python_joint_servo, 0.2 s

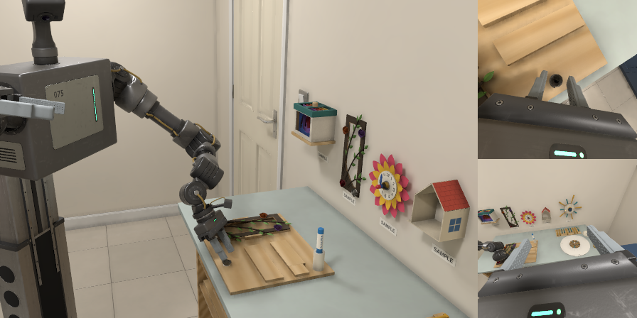R joints 0 74 61 136 -66 13 -76, 420 -404 605, 84 51 -19, 54 -83 15, 110. L joints 46 26 -74 101 -60 -66 -51, 523 129 55, 54 -4 -84, -8 -100 0, 39. Torso joints 867. Base. Camera 951 -980 770, -31 89 -33, 94 33 0
right.servo_j([0.008, 1.298, 1.066, 2.366, -1.149, 0.228, -1.325])
right.gripper.move(0.110)
left.servo_j([0.806, 0.453, -1.294, 1.769, -1.044, -1.151, -0.883])
left.gripper.move(0.039)
torso.move(0.867)
base.move(0.000, 0.000, 0.000)

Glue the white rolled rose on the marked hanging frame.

right.servo_j([0.008, 1.299, 1.066, 2.367, -1.148, 0.227, -1.323])
left.servo_j([0.805, 0.458, -1.308, 1.767, -1.013, -1.148, -0.901])
